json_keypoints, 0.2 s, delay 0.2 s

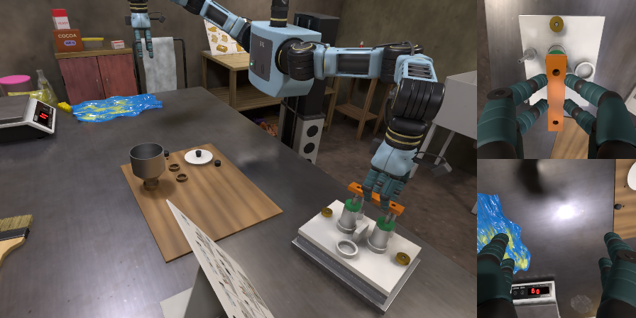R 525 -169 334, 0 0 -100, 0 100 0, 112, tips 19 -66 131, 19 66 131, -19 66 131, -19 -66 131. L 122 695 193, -1 0 -100, 92 38 -1, 17, tips 19 16 130, 19 -17 131, -19 -17 130, -19 16 131. Base. Camera 587 1038 578, -31 -79 -53, -94 34 4
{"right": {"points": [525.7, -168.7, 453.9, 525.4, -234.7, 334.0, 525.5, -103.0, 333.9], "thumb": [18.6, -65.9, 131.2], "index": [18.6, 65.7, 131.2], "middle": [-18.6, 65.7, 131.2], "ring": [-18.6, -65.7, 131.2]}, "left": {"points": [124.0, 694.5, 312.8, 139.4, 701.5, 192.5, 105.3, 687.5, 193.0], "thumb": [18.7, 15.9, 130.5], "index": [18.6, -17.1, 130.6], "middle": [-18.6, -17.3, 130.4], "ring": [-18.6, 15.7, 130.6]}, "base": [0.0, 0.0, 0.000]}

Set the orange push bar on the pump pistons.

{"right": {"points": [525.5, -168.8, 454.1, 525.2, -234.8, 334.1, 525.3, -103.1, 334.1]}, "left": {"points": [123.9, 694.7, 300.7, 132.4, 698.8, 180.6, 112.2, 690.5, 180.9], "thumb": [18.7, 4.8, 126.4], "index": [18.6, 3.2, 122.0], "middle": [-18.6, 2.0, 122.3], "ring": [-18.6, -4.0, 122.1]}}
